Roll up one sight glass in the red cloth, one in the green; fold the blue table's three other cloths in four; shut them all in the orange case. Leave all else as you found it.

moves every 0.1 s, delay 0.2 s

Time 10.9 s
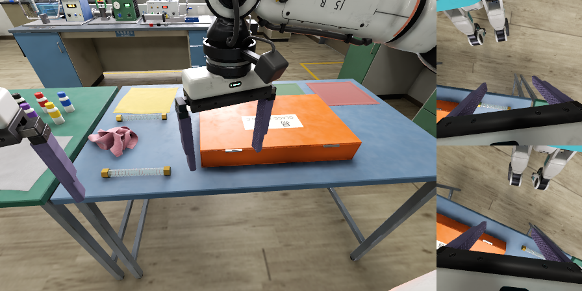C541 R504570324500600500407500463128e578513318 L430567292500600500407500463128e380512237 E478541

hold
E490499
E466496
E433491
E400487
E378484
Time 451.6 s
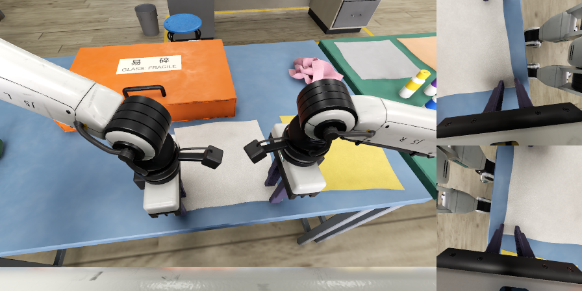C555 R532613297497600500487500599030e607556285 L479613290503600500512500401030e411511297 E500555

hold
R500501500
R500502500 L500502500
R500503500 L500503500
R500504500 L500504500
R500504500499500500490 L500504500500500500490
R500503500499500500490 L500503500500500499490
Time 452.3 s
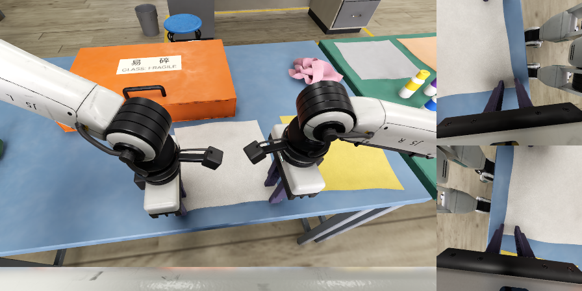C555 R532613298497600500487499599030e607557285 L479613290503600500512500401030e411511297 E500555

R500503500500500500490 L500503500500500499490
L500503500500500500497
hold
R500503500499500500504 L500502500
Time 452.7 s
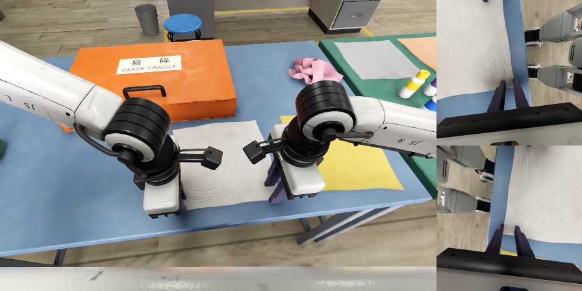C555 R532613298497600500488499599024e607557285 L479613290504600501512500401022e410511297 E500555

R500503500499500500496 L500502500500499500492
hold
L500503500
hold
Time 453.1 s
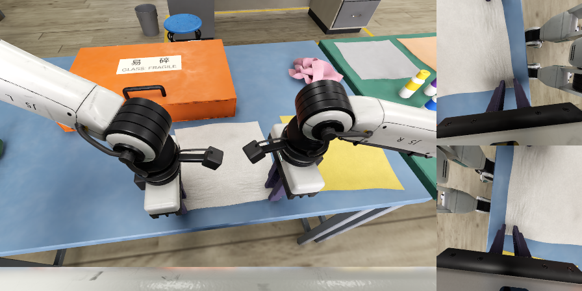C555 R532613298497600500487500599020e607557285 L479613290503600501513501401023e411511297 E500555

hold
R500504500
hold
hold
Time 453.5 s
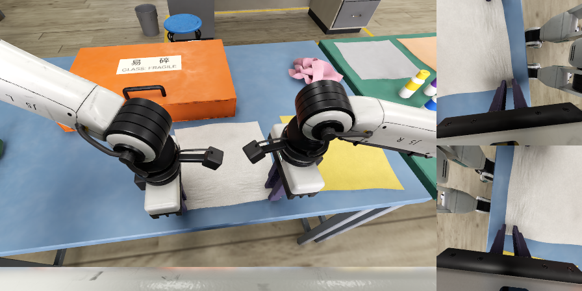C555 R532613298497600500487500599017e607557285 L479613290503600501513500401016e411511297 E500555

R500503499499500500492 L500502500499500500494
hold
L499503500
R500504499
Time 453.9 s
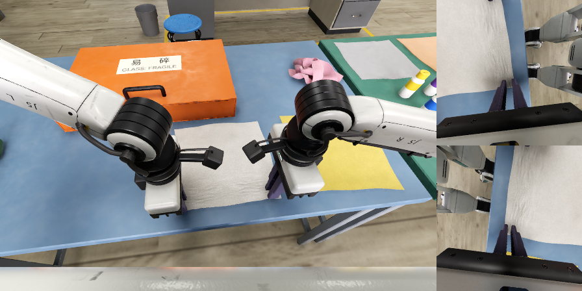C555 R532613298497600500487500599010e607557285 L479613290503600500513500401016e411511297 E500555

R500500500500500500500 L500500500
hold
R500501501500500500503
hold
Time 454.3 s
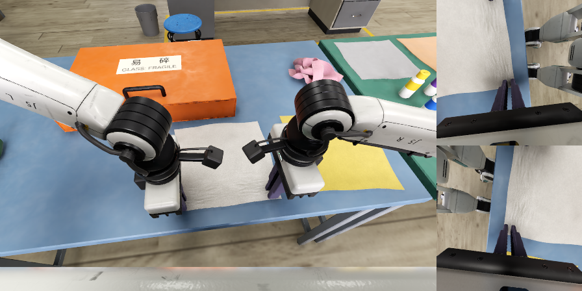C555 R532613298497600500487500599009e607556285 L479613290503600500513500401010e411511297 E500555

hold
R500500500 L500500501500500500503
R500500500500500500516 L500500501500500501517
R500499501500500499500 L499499502
R500498502500500499518 L499498502500500501536
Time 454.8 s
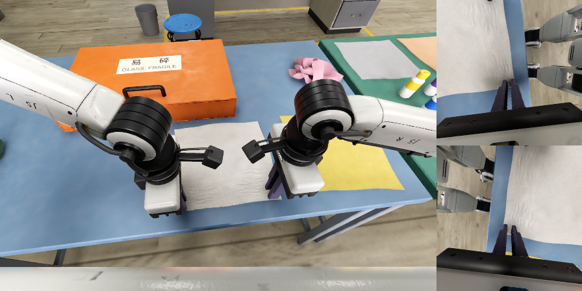C555 R532613298497600500487500599012e607556285 L479613290503600500513500401010e411511297 E500555

R500498503500500499500 L499498503500500502500
R500499504500500499500 L500499504
R500500504500500499500 L500500505
R499501503 L499501504
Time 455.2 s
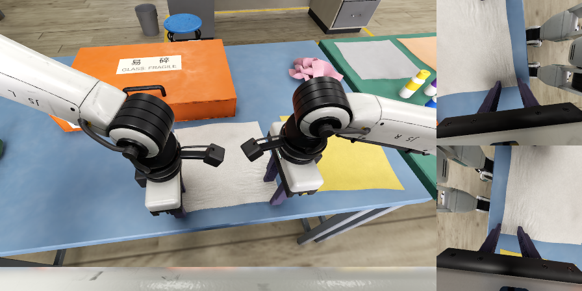C555 R532612299499600500487500599046e606556286 L479612291500600500513500401046e412510297 E500555

R499501502 L500501503
R500502502 L500502502
hold
L500501500
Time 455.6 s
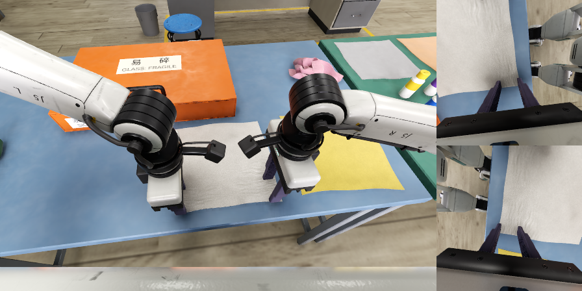C555 R532613300500600500487500599046e605556287 L479613293500600500513500401046e412511297 E500555

R500501500
hold
hold
hold
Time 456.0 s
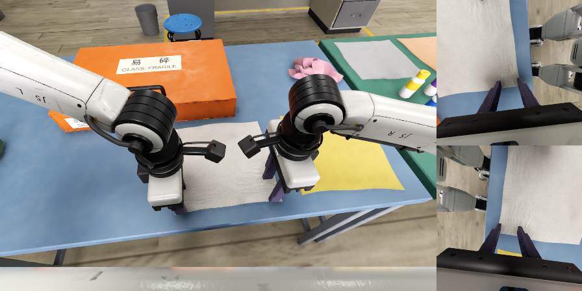C555 R532613300499600500487500599046e605556287 L479613293500600500513500401046e412511297 E500555

L500501500
R500502500 L500503500
R500504500 L500504500
R500505500 L500505500
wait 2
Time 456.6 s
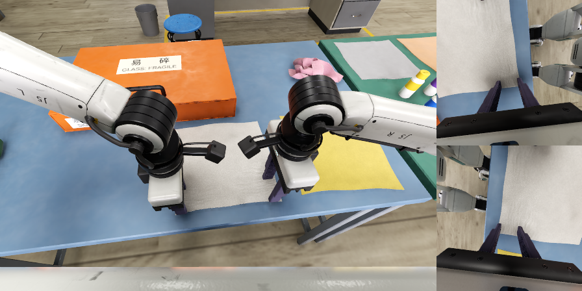C555 R532613300499600500487500599046e605556287 L479613293500600500512500401046e412511298 E500555

R500504500
L500504500
R500504500500500500492 L500504500500500500492
L500503500
R500503500
R500503500499500500503
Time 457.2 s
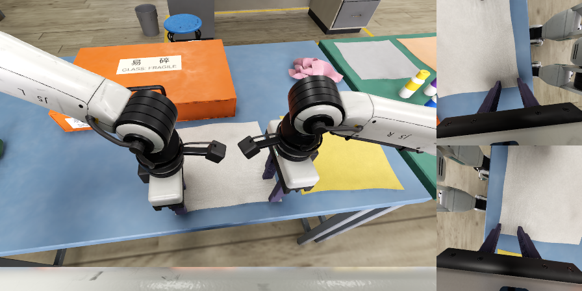C555 R532613301500600500487500599042e605556287 L479613293500600500513500401046e412511298 E500555

R500504500
L500504500500500500503
R500504500500500500492 L500504500500500500497
hold
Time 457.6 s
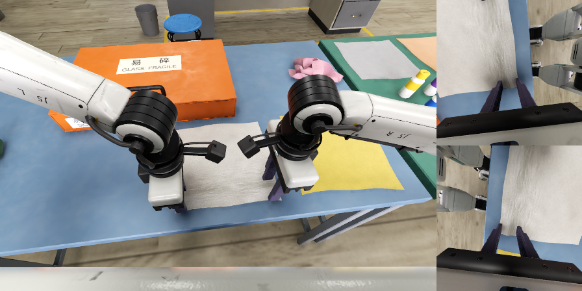C555 R532613301500600500487500599041e605556287 L479613293500600500512500401038e412511298 E500555

L500504500500500500497
hold
L499503500
R501504499500500500503
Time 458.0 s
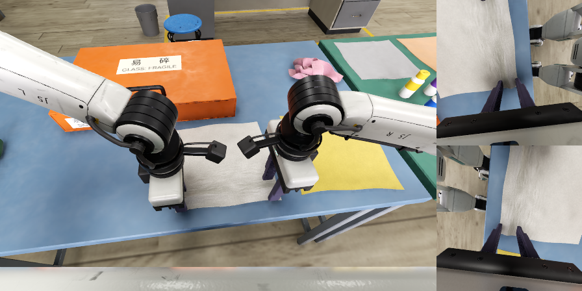C555 R531613301500600500487500599034e605556287 L479613293500600500512500401036e412511298 E500555

R501503499500500500496 L499504500500500501493
hold
R500504500
hold
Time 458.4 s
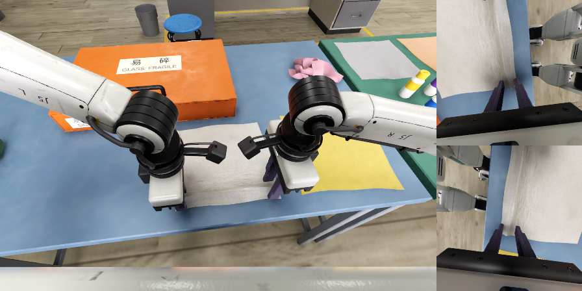C555 R531613301499600501487499599036e605556287 L479613293500600500512500401029e412511298 E500555

hold
hold
R501504500499500500494 L499504500500500500495
hold
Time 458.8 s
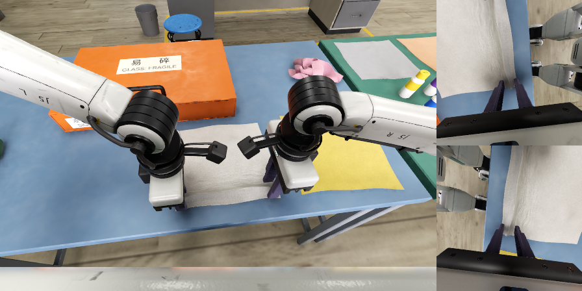C555 R531613301500600500487500599029e605556287 L479613293500600500512500401029e413511298 E500555

hold
hold
R501504500500501500495 L499505500500500500494
hold
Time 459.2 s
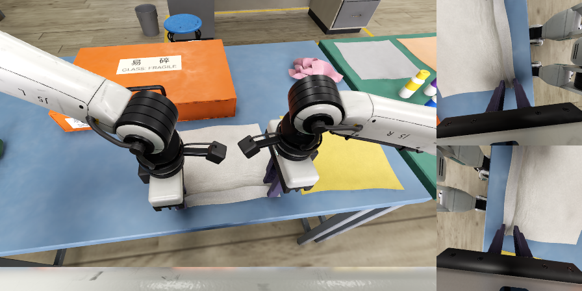C555 R531613301499600500487500599024e605556287 L479613293500600500512500401024e412511298 E500555

L499504500
hold
R500504499499500499494 L499504500499500500496
hold
R500504500500500500500
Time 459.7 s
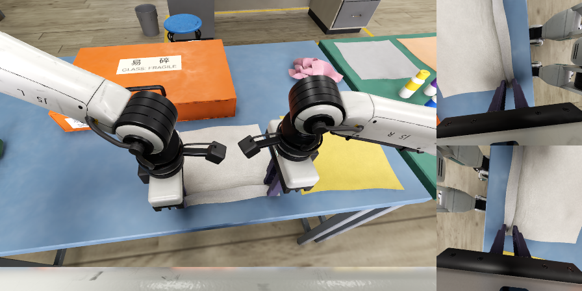C555 R532613301499600500488500599019e605556287 L479613293500600501512501401018e412511298 E500555

L500504500500500501500
R500504499499500500496 L500504500500500501494
R500504500499500500500
hold
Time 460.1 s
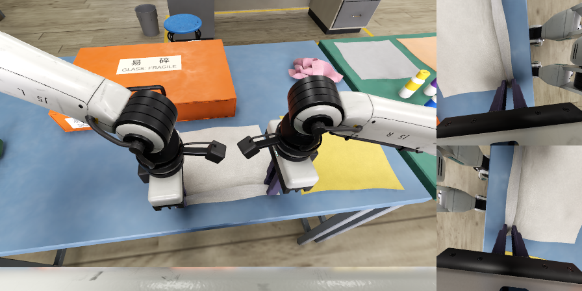C555 R532613301500600501488499599013e605556287 L479613293500600500512500401015e412511298 E500555

hold
R501504499500500500497 L499504500500500500497
hold
R500500501 L500500501500500500504
